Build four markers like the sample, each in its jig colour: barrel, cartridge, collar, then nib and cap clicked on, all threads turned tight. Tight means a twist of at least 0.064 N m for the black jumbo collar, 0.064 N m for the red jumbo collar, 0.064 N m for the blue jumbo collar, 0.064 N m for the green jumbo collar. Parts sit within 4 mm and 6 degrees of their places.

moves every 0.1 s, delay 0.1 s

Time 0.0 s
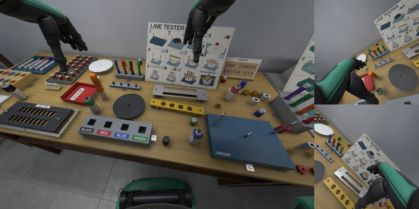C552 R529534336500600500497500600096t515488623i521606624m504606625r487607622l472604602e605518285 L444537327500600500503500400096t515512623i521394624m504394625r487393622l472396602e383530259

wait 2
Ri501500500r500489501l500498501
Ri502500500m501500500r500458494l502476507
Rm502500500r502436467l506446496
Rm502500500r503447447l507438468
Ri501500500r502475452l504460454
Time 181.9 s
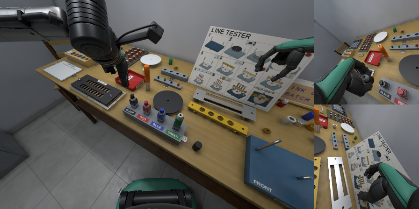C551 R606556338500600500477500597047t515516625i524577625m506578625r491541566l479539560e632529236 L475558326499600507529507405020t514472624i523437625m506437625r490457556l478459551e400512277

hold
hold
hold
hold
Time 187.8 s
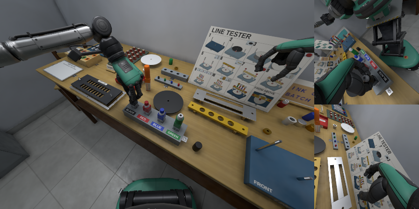C551 R606556338500600500477500597047t515516625i524577625m506578625r491541566l479539560e632529236 L478577327498600506431495572020t515472625i523437626m506437625r490457556l478459551e406528285

L500500500499537503500
L500500500500525502500
L500500500500511501500
hold
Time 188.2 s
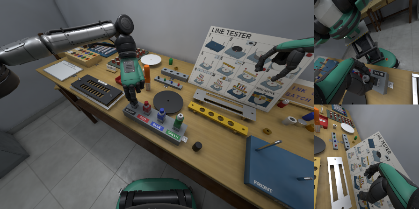C551 R606556338500600500477500597047t515516625i524577625m506578625r491541566l479539560e632529236 L478577327498600505480495598020t515472625i523437626m506437625r490457556l478459551e418527292

hold
Lt499493498i500503499m500503499
Lt500499500i500501500m500501500
Lt500501500i500499500m500499500
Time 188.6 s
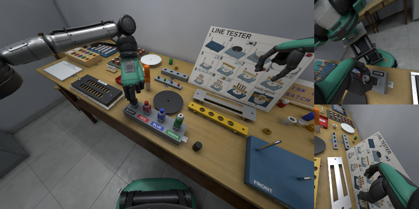C551 R606556338500600500477500597047t515516625i524577625m506578625r491541566l479539560e632529236 L478577327498600505482495598021t515472625i523437626m506437625r490457556l478459551e419527293

Lt500501500i500498500m500498500
Lt500502500i500497500m500497500
Lt500502500i500497500m500497500
Lt500506500i500493500m500493500r500501502l500501501
Lt500504500r500502506l500502505
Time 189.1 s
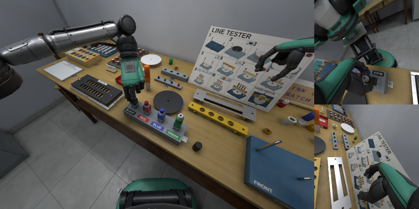C551 R606556338500600500477500597047t515516625i524577625m506578625r491541566l479539560e632529236 L478577327498600505482495598027t515475625i523433626m506433625r490457556l478459551e419527292

Lr500501505l500501504
Lr500501503l501502504
Lr500502504l501501504
Ll501501504
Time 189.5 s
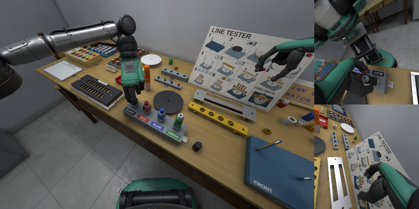C551 R606556338500600500477500597047t515516625i524577625m506578625r491541566l479539560e632529236 L478577327498600505482494598036t515479625i523428626m506428625r490459561l478460555e419527292

L500500500499501500500l500499503
L499500500498501499500r500500502l500500501
L499500501497500499500l500500501
L499500501497499499500r500499501
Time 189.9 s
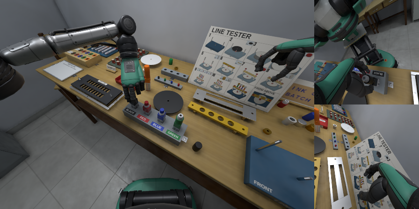C551 R606556338500600500477500597047t515516625i524577625m506578625r491541566l479539560e632529236 L478577327499600503482497598036t515479625i523428626m506428625r490461565l478461559e419528293

L500500500497498499500r500499501
L500499500498496499500
L500499500500485500500
L500500499501467500500e475499488
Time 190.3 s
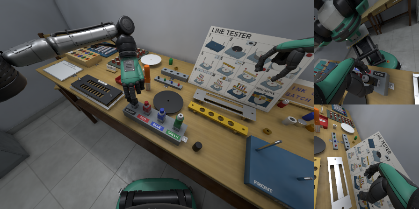C551 R606556338500600500477500597047t515516625i524577625m506578625r491541566l479539560e632529236 L478577327500600500477500597036t515479625i523428626m506428625r490460566l478461560e420529293

L499500499500454500500
L499499499500449499500e460499476
L499500499500448499500
L500499499500448500500
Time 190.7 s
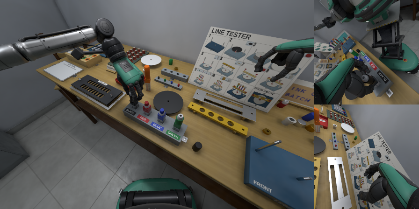C551 R606556338500600500477500597047t515516625i524577625m506578625r491541566l479539560e632529236 L478578327499600500421500561036t515479625i523428626m506428625r490460566l478461560e407529286

L500499499500448500500e466492468
L500500499501448499500
L500499499501450499500
L501499499501454499500
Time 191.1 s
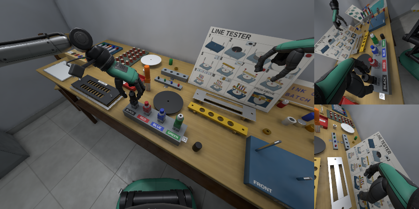C551 R606556338500600500477500597047t515516625i524577625m506578625r491541566l479539560e632529236 L478578327499600500401499489036t515479625i523428626m506428625r490460566l478461560e392526273

L501499500501456500500e492486486
L501500500500457500500
L501500499500457500500
L500500499500455500500e505499507
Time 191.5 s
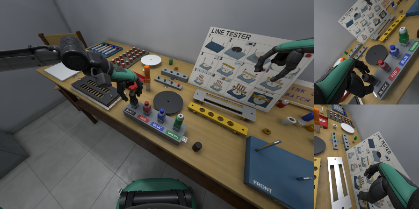C551 R606556338500600500477500597047t515516625i524577625m506578625r491541566l479539560e632529236 L478578327500600500428499431036t515479625i523428626m506428625r490460566l478461560e388521266

L500499500500453500500
L500499501500451500500
L501499502501449501500
L501500501500448501500e539489535
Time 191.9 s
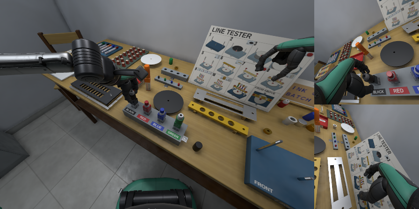C551 R606555338500600500477500597047t515516625i524577625m506578625r491541566l479539560e632529236 L478577326501600500490500400036t515479625i523428626m506428625r490460566l478461560e393519271

L501500500500448501500e543485533
L500499500500448501500
L500500500499448501500e547486525
Re500501500 L500500499499448501500e549472516
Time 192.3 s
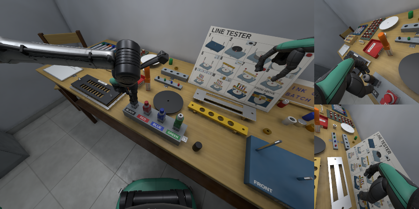C551 R606556338500600500477500597047t515516625i524577625m506578625r491541566l479539560e632529236 L478577327501600500562500422036t515479625i523428626m506428625r490460566l478461560e409515285

L500499499499448501500e550462508
L500498499499448501500e549465503
L500498499499449501500e544475501
L500498500500454500500e529490502
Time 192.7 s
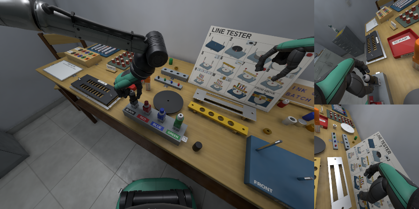C551 R606556338500600500477500597047t515516625i524577625m506578625r491541566l479539560e632529236 L478577327500600500599500488036t515479625i523428626m506428625r490460566l478461560e429502290

L500499501500464500500e516500503
L500500500499477500500
Le504501501
hold
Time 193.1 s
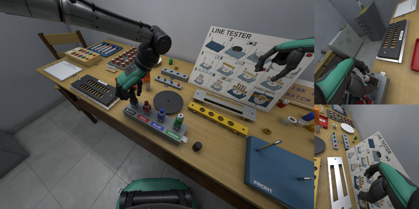C551 R606556338500600500477500597047t515516625i524577625m506578625r491541566l479539560e632529236 L478577327500600500594500534036t515479625i523428626m506428625r490460566l478461560e438500291

hold
L499500500500500500500
hold
hold
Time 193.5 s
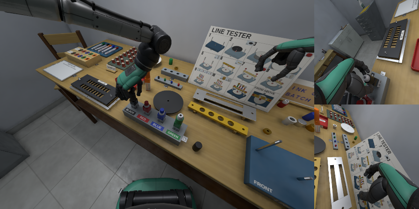C551 R606556338500600500477500597047t515516625i524577625m506578625r491541566l479539560e632529236 L478577327500600500594500534036t515479625i523428626m506428625r490460566l478461560e438500291

L501500501t500493500i500506500m500504501
hold
L501501501i500506500m500505500
Lt500494500i500506500m500506500
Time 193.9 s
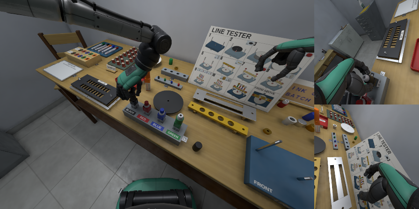C551 R606556338500600500477500597047t515516625i524577625m506578625r491541566l479539560e632529236 L478578327500600500594500534027t515473625i523433626m506431626r490460566l478461560e439500291

L500500500500503500500t500495500i500506500m500506500
L500499500501510500500t500500499i500501500m500506500
L500500500501526499500t500495498i500503499m500502499
L500500499500542500500t501489497i499504498m500503498r500500498l500499498e488487491
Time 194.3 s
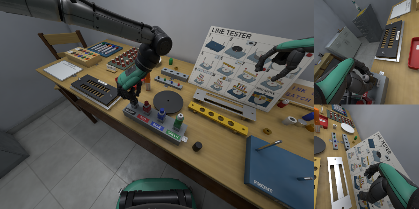C551 R606556338500600500477500597047t515516625i524577625m506578625r491541566l479539560e632529236 L478578327500600500596500527022t515472625i524436626m506435626r490460566l478461560e438500291

L500499499500550500500t501483496i499507498m500504498r500500497l501500497
L500499499500551500500m500505498l501499497e476486486
L500500500500551500500t500486496r500500497l501499497
L500500500500551500500i499508498m500506497r500500497e466493483
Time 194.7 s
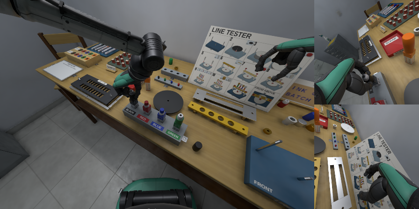C551 R606556338500600500477500597047t515516625i524577625m506578625r491541566l479539560e632529236 L479578327500600500587500451020t516470625i524435626m506435626r490460563l479461557e431494286

L500500499500550500500l500500498
L500500499500550500500r500500497l500500498e457503479
L500500499500551499500
L500500499500551499500r500499497l500499498e450522477
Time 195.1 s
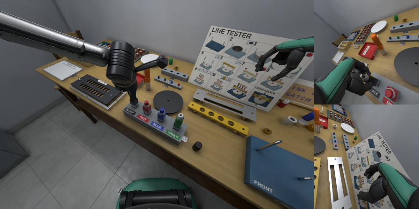C551 R606556338500600500477500597047t515516625i524577625m506578625r491541566l479539560e632529236 L479578327500600499529499404020t515470624i524436626m506435625r490460560l479460554e414493278

L499500500500550500500
L498500500500549500500
L498501500500544499500r499499498l500499498
L499500501500539499500
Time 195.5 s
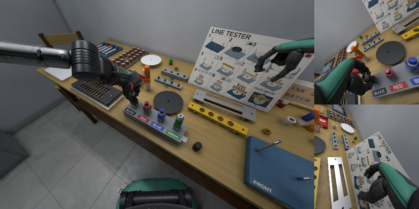C551 R606556338500600500477500597047t515516625i524577625m506578625r491541566l479539560e632529236 L479578327499600500456499410020t515470624i524436626m506435625r490459558l479459552e397502268

L500500501500537499500
L500500501500537499500r500498499e489529501
Re500501500 L499500501500538500500e491541507
L498500501500541500500e498540512
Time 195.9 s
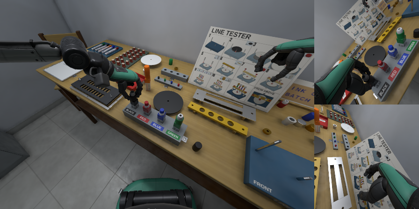C551 R606556338500600500477500597047t515516625i524577625m506578625r491541566l479539560e632529236 L479578327500600500416500446020t515470624i524436626m506435625r490458556l478458551e391511266

L498500500500546500500
L500500500500550500500
L501500500500552500500
L501500500500552500500
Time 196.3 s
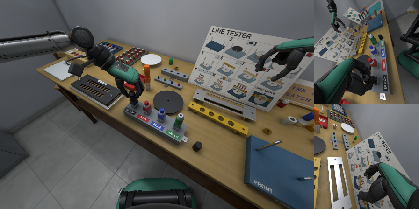C551 R606556338500600500477500597047t515516625i524577625m506578625r491541566l479539560e632529236 L478578327500600500401500513020t515470624i524436626m506435625r490457556l478458551e393524273

L500500501500552500500e536503530
L500500501500552500500
L500500500500552500500e542496526
L501500500500547501500
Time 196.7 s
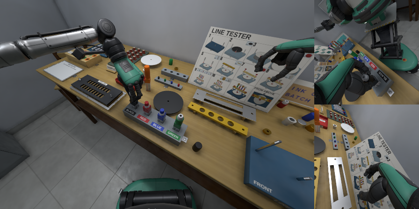C551 R606556338500600500477500597047t515516625i524577625m506578625r491541566l479539560e632529236 L478578327501600500431501572020t515470624i524436626m506435625r490457556l478458551e408527286

L500499501501537501500e529495514
L500500500501525501500
L499499500501512502500
hold
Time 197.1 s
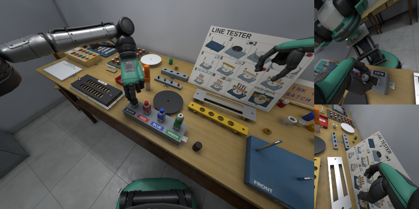C551 R606556338500600500477500597047t515516625i524577625m506578625r491541566l479539560e632529236 L479578327501600499481501598020t515470624i524436626m506435625r490457556l478458551e420526293

L500500500
L500500500500500500500
L500500500
hold
L500500500500498500500t500493498i499504499m500503499
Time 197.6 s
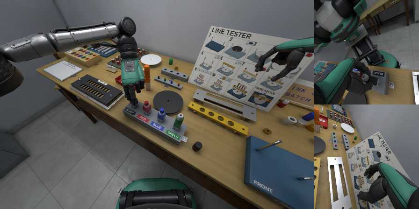C551 R606556338500600500477500597047t515516625i524577625m506578625r491541566l479539560e632529236 L478578327500600500482500598020t515470624i524436626m506435625r490457556l478458551e421525293

L500500500500495500500t500499500i500501500m500501500
L500500500500485500500t500501500i500499500m500499500
L499500499501467500500t500501500i500498500m500498500e475499489
L499500499501454500500t500502500i500497500m500498500
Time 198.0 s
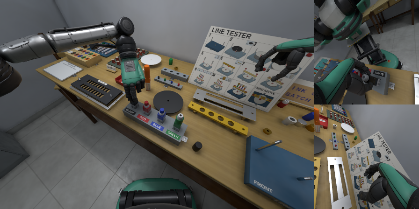C551 R606556338500600500477500597047t515516625i524577625m506578625r491541566l479539560e632529236 L478578327500600500472500596022t515472625i524435626m506434625r490457556l478458551e419526292

L499499499500449500500t500502500i500497500m500497500e460498476
L500499499500448499500t500506500i500493500m500494500r500501502l500501501
L500499499500448499500i500495500m500495500r500502506l501502505e463493470
L500500499500449499500m500497500r500502504l500502504
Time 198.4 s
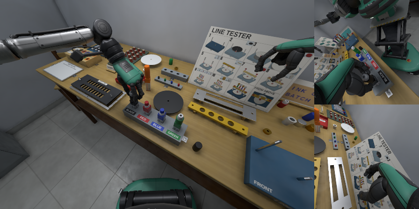C551 R606556338500600500477500597047t515516625i524577625m506578625r491541566l479539560e632529236 L478578327499600500415499553029t515474625i524431626m506431625r490457556l478458551e403525283

L500499499500449500500r500503504l501502504
L500500499500450500500r500502504l500501505
L501499499501454499500e486479478
L501499499501458499500
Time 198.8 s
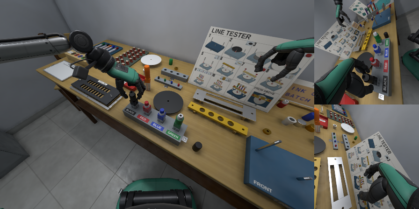C551 R606556338500600500477500597047t515516625i524577625m506578625r491541566l479539560e632529236 L478579327499600499401499489036t515478625i524428626m506428625r490460561l478461555e391522271

L500499500500459500500r500500502
L500500500500460500500e502490498
L501500500500459500500r500499501
L501500500500456500500r500499501
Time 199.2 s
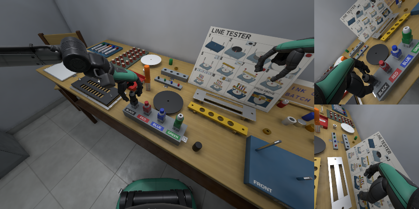C551 R606556338500600500477500597047t515516625i524577625m506578625r491541566l479539560e632529236 L478578327500600500431500428036t515479625i524428626m506428625r490461565l478461559e390513266

L500498501501453500500
L500499501500451500500
L500500501500449501500
L500500501500448501500e543488532
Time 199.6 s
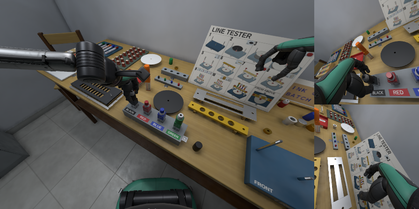C551 R606555338500600500477500597047t515516625i524577625m506578625r491541566l479539560e632529236 L479578327501600500492500400036t515479625i524428626m506428625r490460566l478461559e397509273

L501499501500448501500
L500499500500448501500e545497527
L500501499499448501500e542501523
L500500499499448501500e542496517
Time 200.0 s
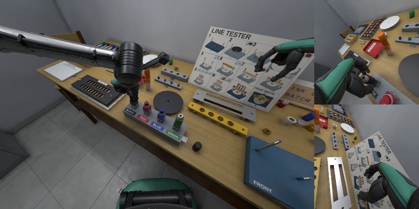C551 R606556338500600500477500597047t515516625i524577625m506578625r491541566l479539560e632529236 L479578328501600501564500423036t515479625i524428626m506428625r490460566l478461559e414507286

L501500499499448500500e544483509
L501500499499448500500e541479503
L500498500499451500500e533489503
L500499500499460500500
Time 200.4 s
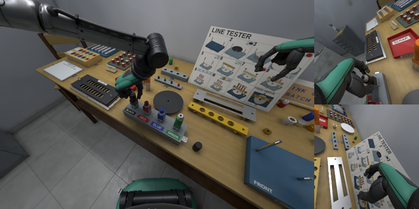C551 R606556338500600500477500597047t515516625i524577625m506578625r491541566l479539560e632529236 L479579327500600501598500480036t515479625i524428626m506428625r490460566l478461559e432501290

L500499500500472500500e514499502
L500500500500485500500
L500499500
hold
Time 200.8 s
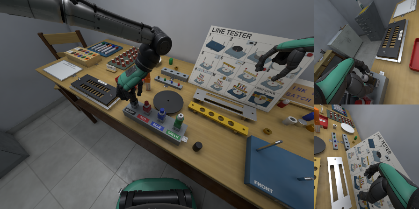C551 R606556338500600500477500597047t515516625i524577625m506578625r491541566l479539560e632529236 L479578327500600501594500534036t515479625i524428626m506428625r490460566l478461559e439500291

hold
Lt500499500i500503500m500501500
L500499499t500494500i500507500m500505500
L500498498
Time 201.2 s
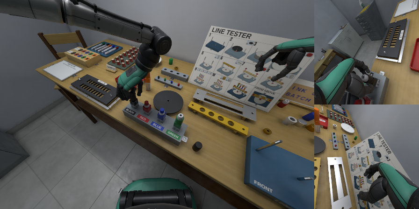C551 R606556338500600500477500597047t515516625i524577625m506578625r491541566l479539560e632529236 L479578327500600500594500534035t515478625i524429626m506428625r490460566l478461559e439500291

Lt500494500i500507500m500505500
L500499499500501500500t500495500i500507500m500505500
L500500500500504500500t500495500i500507500m500505500
L500500500500509500500t500500499i499502499m500505500e500494497
